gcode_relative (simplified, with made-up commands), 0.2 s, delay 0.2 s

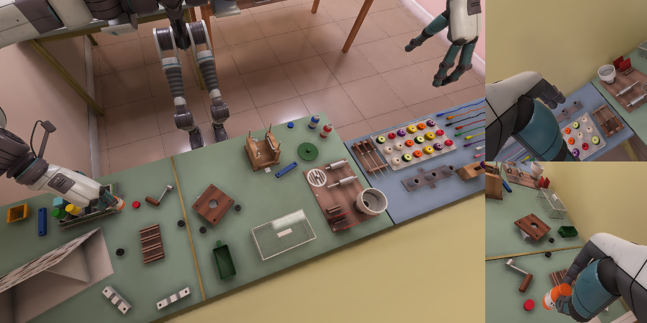R 694 -315 160, 1 0 -100, 70 71 0, 8, tips 22 38 153, 24 78 155, 9 55 79. L 599 660 326, 0 0 -100, -100 0 0, 119, tips 22 14 152, 30 -130 154, 6 -130 154. Base. Camera 957 14 767, -41 12 -91, 27 96 0

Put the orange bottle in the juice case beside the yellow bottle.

T1 G91 G1 X-13.3 Y-42.8 Z-11.3 A0.4 B-0.3 C-3.5 S0.0
